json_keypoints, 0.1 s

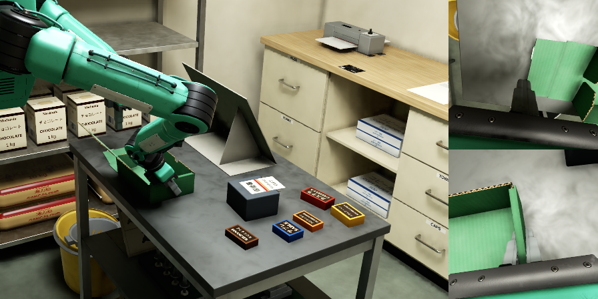R 544 -116 867, 55 0 -83, -1 -100 -1, 9. L 531 254 937, 0 0 -100, 0 -100 0, 0. Base. Camera -280 -1531 1763, 52 74 -42, 83 -55 6
{"right": {"points": [477.3, -116.6, 966.8, 543.9, -102.0, 867.0, 543.7, -130.9, 866.8]}, "left": {"points": [530.5, 254.1, 1057.2, 530.6, 243.8, 937.2, 530.5, 263.8, 937.2]}, "base": [0.0, 0.0, 0.000]}

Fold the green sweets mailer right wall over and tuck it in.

{"right": {"points": [476.3, -116.8, 961.3, 545.0, -106.6, 862.9, 544.8, -126.6, 862.7]}, "left": {"points": [530.8, 263.0, 1057.1, 530.8, 252.8, 937.1, 530.7, 272.9, 937.1]}}
